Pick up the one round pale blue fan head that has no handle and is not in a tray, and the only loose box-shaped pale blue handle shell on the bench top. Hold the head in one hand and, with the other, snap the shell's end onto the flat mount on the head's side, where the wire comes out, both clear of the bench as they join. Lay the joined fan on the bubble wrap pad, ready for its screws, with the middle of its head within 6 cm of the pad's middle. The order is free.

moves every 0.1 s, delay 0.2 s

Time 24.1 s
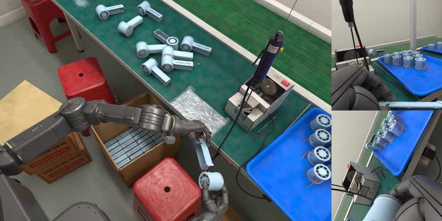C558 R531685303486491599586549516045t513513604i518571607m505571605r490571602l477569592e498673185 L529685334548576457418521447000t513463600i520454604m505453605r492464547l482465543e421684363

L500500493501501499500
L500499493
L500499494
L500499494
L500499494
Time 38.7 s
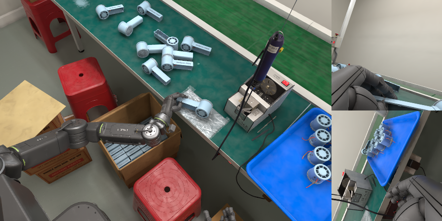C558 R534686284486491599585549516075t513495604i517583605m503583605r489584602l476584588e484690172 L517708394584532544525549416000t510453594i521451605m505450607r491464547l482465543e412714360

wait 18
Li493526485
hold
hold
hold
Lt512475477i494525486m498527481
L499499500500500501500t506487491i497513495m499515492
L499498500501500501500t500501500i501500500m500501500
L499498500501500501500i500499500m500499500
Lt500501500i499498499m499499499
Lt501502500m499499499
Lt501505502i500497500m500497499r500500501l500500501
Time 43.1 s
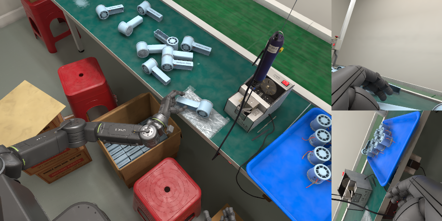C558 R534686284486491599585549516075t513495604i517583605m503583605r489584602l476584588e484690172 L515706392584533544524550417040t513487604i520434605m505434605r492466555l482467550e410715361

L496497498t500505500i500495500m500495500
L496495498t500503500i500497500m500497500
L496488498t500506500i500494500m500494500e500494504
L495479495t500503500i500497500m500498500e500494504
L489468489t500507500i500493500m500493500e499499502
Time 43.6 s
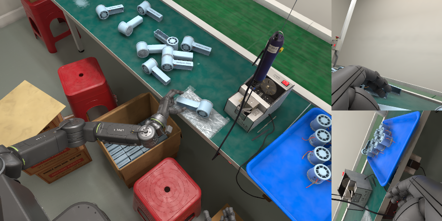C558 R534686284486491599585549516075t513495604i517583605m503583605r489584602l476584588e484690172 L514705391584533544524550417050t513492605i520429605m505429605r492466555l482467550e409715362

L482462482t500503500i500497500m500497500e497505499
L475460476t500507500i500494500m500493500e496512495
L470460472t500504500i500497500m500497500e496515492
L468461470t500506500i500495500m500494500e501524480
L469465473e506528471
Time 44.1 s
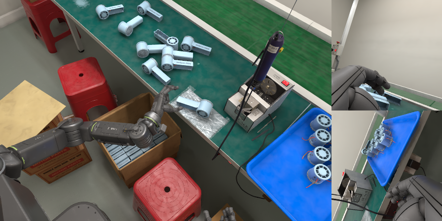C558 R534686284486491599585549517075t513495604i517583605m503583605r489584602l476584588e484690172 L507691384584533544524550417066t513500605i520421606m505421605r492466555l482467550e408715362

L478477483e506522474
hold
hold
hold
hold
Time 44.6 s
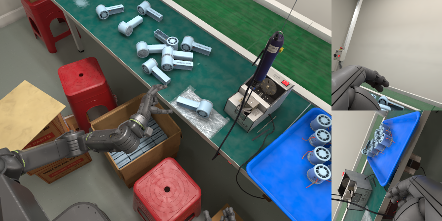C558 R534686284486491599585549516075t513495604i517583605m503583605r489584602l476584588e484690172 L498681376584533544524550417075t513505605i520417605m506417605r492466555l482467550e409724354

hold
hold
hold
hold
hold
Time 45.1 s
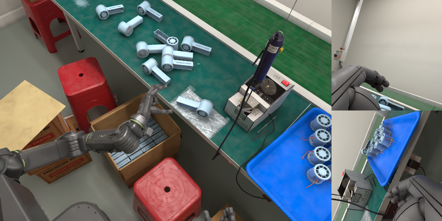C558 R534686284486491599585549516075t513495604i517583605m503583605r489584602l476584588e484690172 L498681376584533544524550417075t512505605i520417605m505417605r492466555l482467550e409724354

hold
hold
hold
hold
hold
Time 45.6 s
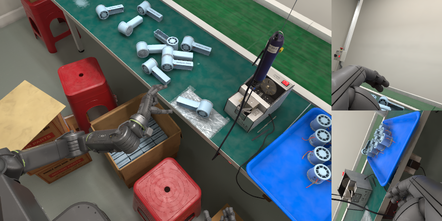C558 R534686284486491599585549516075t513495604i517583605m503583605r489584602l476584588e484690172 L498681376584533544524550417075t512505605i520417605m505417605r492466555l482467550e409724354

done
